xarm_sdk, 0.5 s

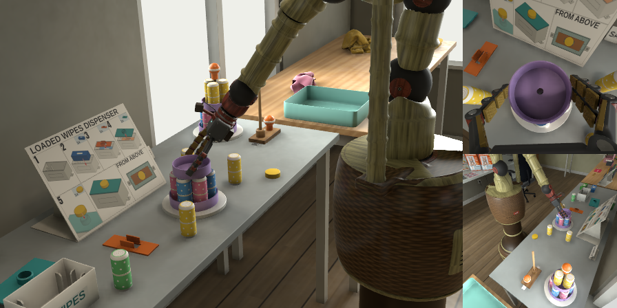R 570 299 139, 40 46 -79, 75 -66 0, 115. Camera -829 1301 901, 71 -59 -39, -65 -75 -5
arm.set_servo_cartesian([570.0, 299.4, 138.6, 179.9, -37.7, 48.8])
arm.set_gripper_position(739)

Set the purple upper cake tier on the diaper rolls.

arm.set_servo_cartesian([569.2, 299.6, 136.7, 179.9, -37.7, 48.8])
arm.set_gripper_position(836)
